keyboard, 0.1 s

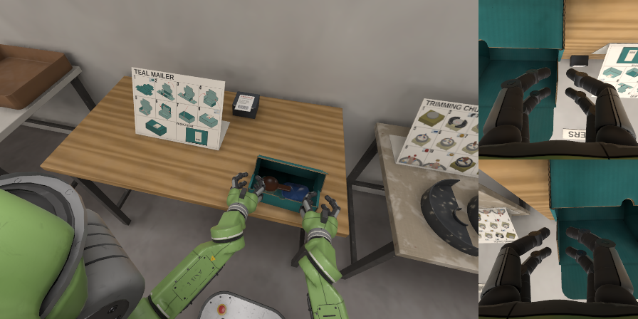R 258 665 328, 29 40 87, -95 0 32, 24, tips 19 -20 146, 18 20 146, -18 20 147, -18 -20 147. L 39 669 406, 27 38 88, -96 -1 30, 24, tips 18 20 146, 18 -20 146, -18 -20 146, -18 20 147. Base. Camera 1584, 0 80 60, 100 0 0

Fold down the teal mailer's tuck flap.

R> d3 r3 s15 thumb 0 -1 0 L> d2 f3 w2 i4 q3 l1 z2
